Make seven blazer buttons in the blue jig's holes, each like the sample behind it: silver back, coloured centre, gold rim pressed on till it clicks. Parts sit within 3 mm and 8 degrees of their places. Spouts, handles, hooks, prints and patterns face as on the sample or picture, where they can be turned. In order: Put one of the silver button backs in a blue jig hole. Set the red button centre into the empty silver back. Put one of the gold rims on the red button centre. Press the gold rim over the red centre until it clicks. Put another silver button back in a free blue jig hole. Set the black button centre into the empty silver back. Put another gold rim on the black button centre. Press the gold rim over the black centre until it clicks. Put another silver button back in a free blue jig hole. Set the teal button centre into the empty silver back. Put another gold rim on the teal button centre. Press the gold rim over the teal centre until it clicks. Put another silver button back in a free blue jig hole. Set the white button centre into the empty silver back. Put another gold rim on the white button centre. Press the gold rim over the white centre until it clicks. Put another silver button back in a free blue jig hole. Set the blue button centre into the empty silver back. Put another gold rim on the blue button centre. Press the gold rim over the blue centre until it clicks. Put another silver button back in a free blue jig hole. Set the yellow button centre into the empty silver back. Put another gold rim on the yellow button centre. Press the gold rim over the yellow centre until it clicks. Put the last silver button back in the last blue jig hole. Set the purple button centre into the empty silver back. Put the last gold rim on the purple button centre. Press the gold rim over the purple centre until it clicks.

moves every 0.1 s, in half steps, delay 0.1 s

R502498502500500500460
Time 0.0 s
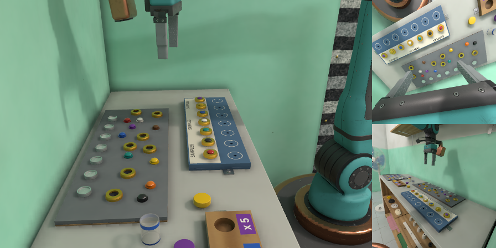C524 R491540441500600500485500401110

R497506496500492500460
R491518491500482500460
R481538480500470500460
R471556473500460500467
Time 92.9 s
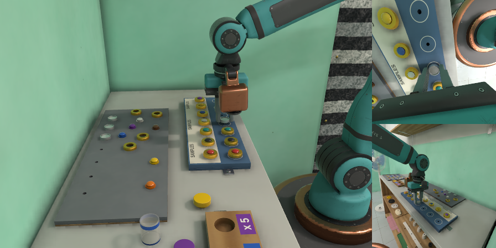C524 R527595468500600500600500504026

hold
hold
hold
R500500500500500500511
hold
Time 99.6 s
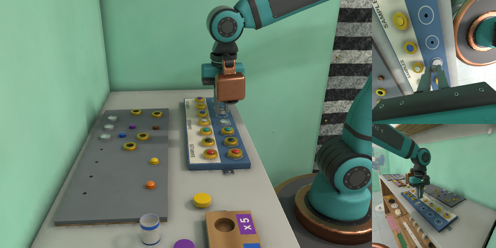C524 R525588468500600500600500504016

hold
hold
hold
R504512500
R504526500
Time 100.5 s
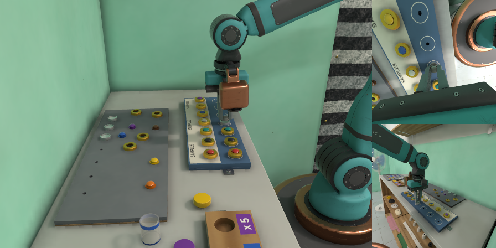C524 R527593468500600500600500504016

R502508500
R502504500
hold
hold
R502500500500500500510
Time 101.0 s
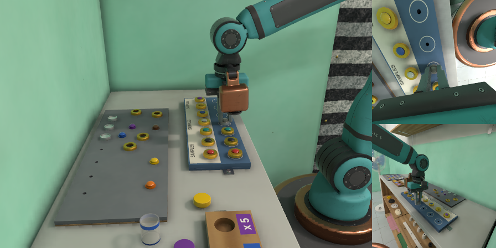C524 R527595468500600500600500504016

hold
hold
hold
R502490500
R502472500
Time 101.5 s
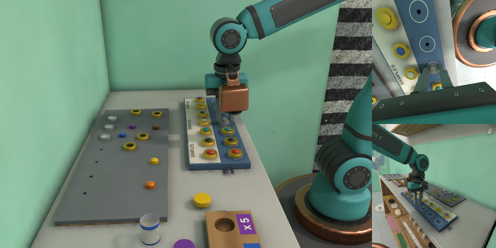C524 R527595468500600500600500504026

R492456494
R475450485
R447458472
R420470457
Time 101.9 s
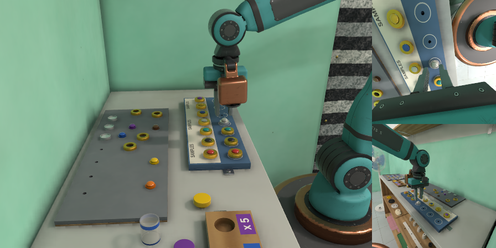C524 R525589467500600500600500504026

R398482446500500502517
R388490440
R384496438
R384498438
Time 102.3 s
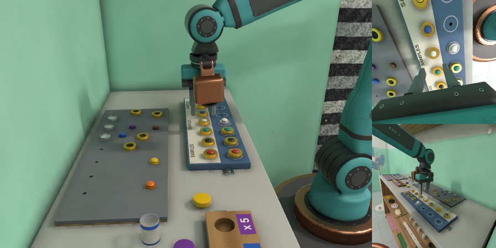C524 R509586458500600500600500504043

R384498438
R384498438
R384498438
R384502440
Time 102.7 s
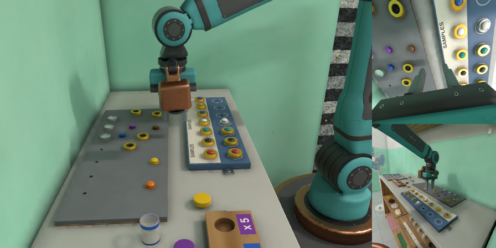C524 R490586448500600500600500504043

R390504442
R398508446
R416510455
R437514466
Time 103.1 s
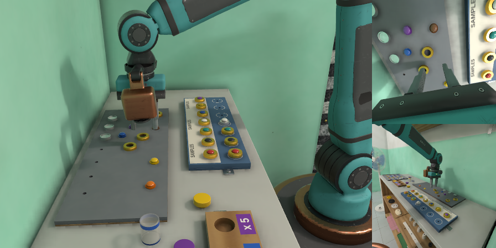C524 R472587439500600500600500504043

R461512479
R480506491
R492500498
hold
